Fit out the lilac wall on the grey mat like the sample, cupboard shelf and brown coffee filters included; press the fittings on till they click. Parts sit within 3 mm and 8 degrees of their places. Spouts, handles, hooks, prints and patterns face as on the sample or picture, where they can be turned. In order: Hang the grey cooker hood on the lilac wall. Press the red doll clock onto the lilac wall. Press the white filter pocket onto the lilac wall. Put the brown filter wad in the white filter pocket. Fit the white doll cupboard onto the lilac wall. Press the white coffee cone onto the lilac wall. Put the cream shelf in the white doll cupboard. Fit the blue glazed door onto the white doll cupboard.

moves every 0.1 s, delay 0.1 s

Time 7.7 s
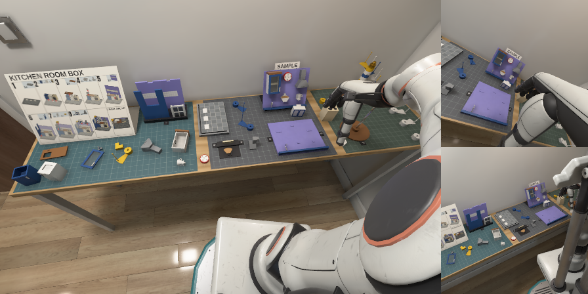C556 R595628360500600500508500600136t521485675i530648677m506649678r482650673l460647646e535533250

hold
Ri499500500m500498500
Ri497500500m500473498r500485502l500497502
Ri494500500m501437479r501441491l502469509
Ri493500499m502422446r502416458l509424494
Rm503443439r503428424l511413455
Rm502476455r501466433l506444432
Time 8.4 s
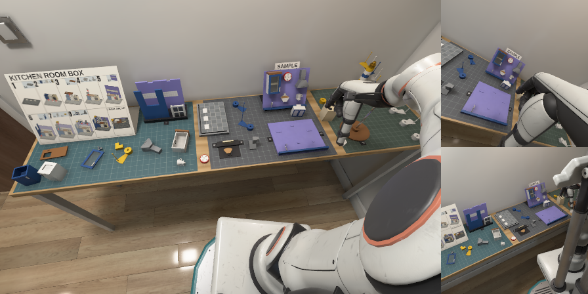C556 R595628360500600500509500600104t521484675i523646677m507574641r484574648l466590651e535533250

Rm501495482r501493464l502483451
R500500500m500498491r501500491l501500480
Ri499501500m500500494r501500497l501501493
R495500500t500506501i499496500m500500495l501501494
R486499500500501500500t500511501i500490500
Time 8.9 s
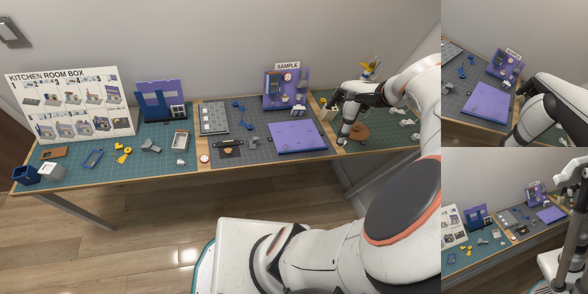C556 R594628360500600500509500600095t521486676i521643678m508562606r486557594l470555586e535533250

R472499501t500513501i500488500
R456500503500502500500t500513500i500489500
R446500503500503500500t500512500i500488500
R439500504500503500500t500513500i500488500
R438500504500503500500t500513500i500489500
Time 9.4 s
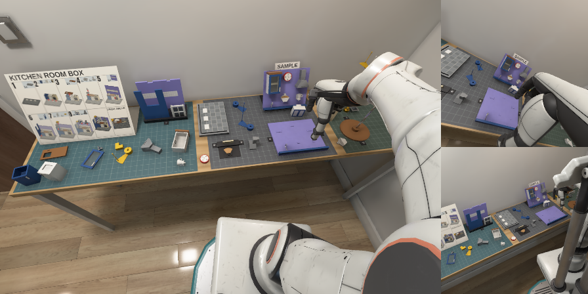C556 R570629362501600500513500599065t522506677i521622678m508562606r486557594l470555585e533535237

R438500504500503501500t500512500i500490500
R440500504501503501500t500510500i500495500
R441500504501503501500t500503500i500496500
R441500504500503502500t500503500
R439501504499504502500t500501500i500496500
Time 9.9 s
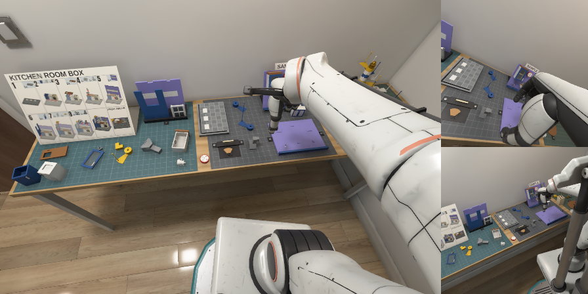C556 R540629364502600501518499598048t522518677i521613678m508562606r486557594l470555585e541537230

R438501505500504502500t500510499i501489499m500500496r500501497l500501497
R437501505500503502500t500501500i500499500m501500500r500501500l500501500
R438501504499503502500i500503500m500500501r500500501l500500501
R438501504499503502500r500500502
R439501504500503501500
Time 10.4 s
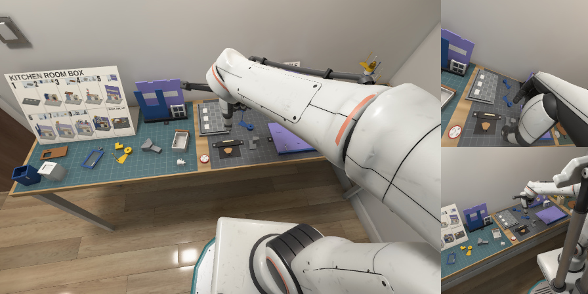C556 R502629366501600500526499597044t522521677i522611678m509562606r486557594l469555585e547533247

R438501504500503501500
R438501505499503502500
R438501505499503502500
R438501504500503501500
R438501504500503501500
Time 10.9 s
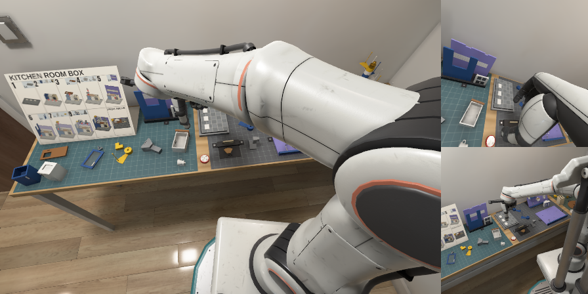C556 R471629368501600500531499595045t522520677i522612678m509562606r486557594l469555585e536533263

R439500504499503502500
R440500504499503502500
R441500504500503501500
R443501504500502501500
R448500504500502501500
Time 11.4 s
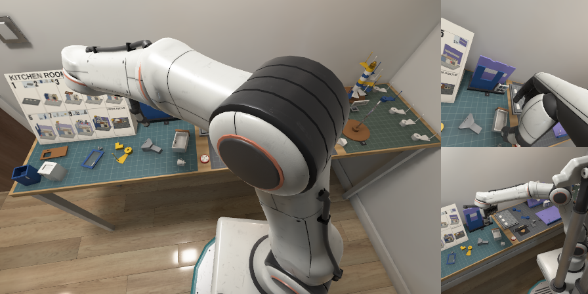C556 R437630370501600500537500593045t522520677i522612678m509562606r486557594l469555585e513540278

R458500503500502501500
R469500502
R480499501501501502500
R490498501
R496499500500500501500
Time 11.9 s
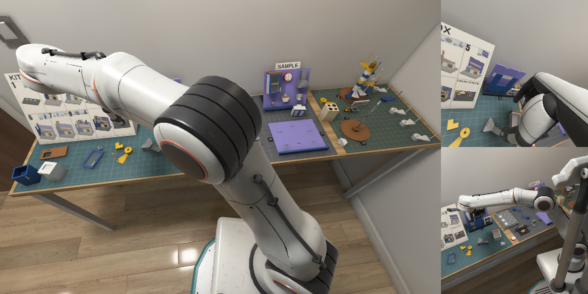C556 R418630372500600500541500591045t522520677i522612678m509562606r486557594l469555585e496550285

hold
hold
hold
hold
hold
R502497499
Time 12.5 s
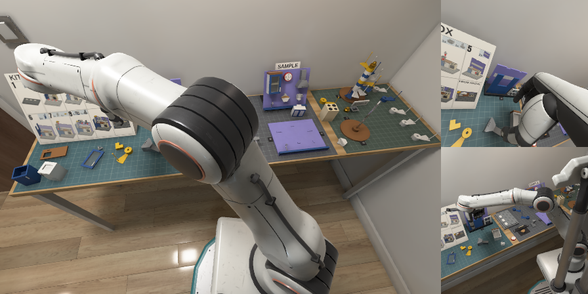C556 R417630372500600500540500592045t522520677i522612678m509562606r486557594l469555585e496551285

hold
R502498499
hold
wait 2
R501502499
R501508499e499509500
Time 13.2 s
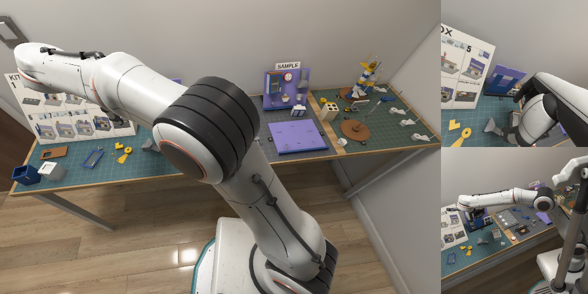C556 R418630371500600500540500592045t522520677i522612678m509562606r486557594l469555585e496550285

R501515500e499517500
R501520500e499521500
R501523499e499521500
R501523499e499521500
R501520499e499521500
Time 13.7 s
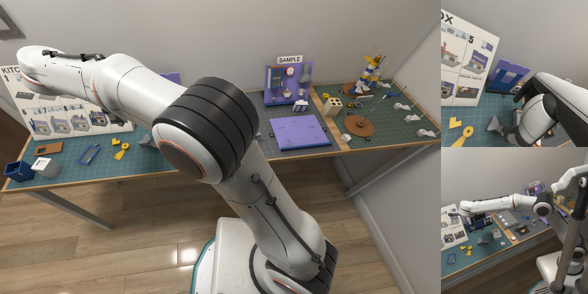C556 R418632371500600500540500592045t522520677i522612678m509562606r486557594l469555585e496549285

R501518500e500520500
R501517499e500520500
R501517499e500520500
R501518499e499521500
R501521500e499522501
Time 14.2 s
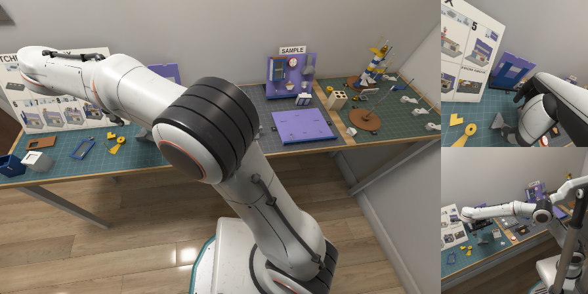C556 R418631371500600500540500592045t522520677i522612678m509562606r486557594l469555585e496550285

R501520500e499521501
R501518500e500520500
R501518499e500520500
R501518499e500520500
R501518499e499521500
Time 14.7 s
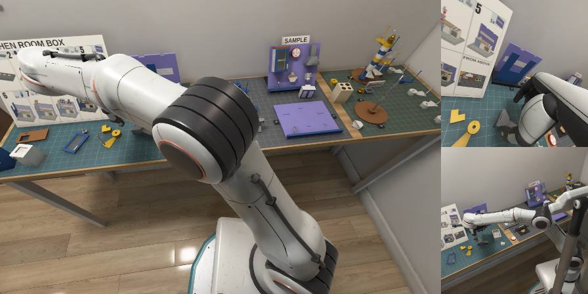C556 R418632371500600500540500592045t522520677i522612678m509562606r486557594l469555585e496550285

R501514499e500521500
R501508500e500515500
hold
hold
hold
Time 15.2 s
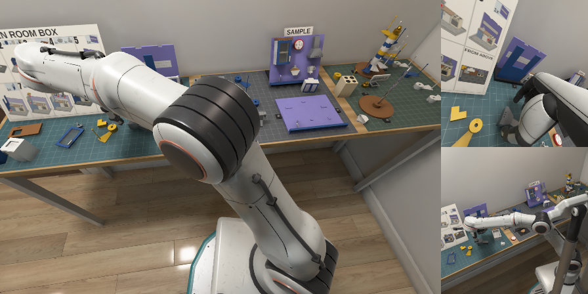C556 R418630372500600500540500592045t522520677i522612678m509562606r486557594l469555585e496550285

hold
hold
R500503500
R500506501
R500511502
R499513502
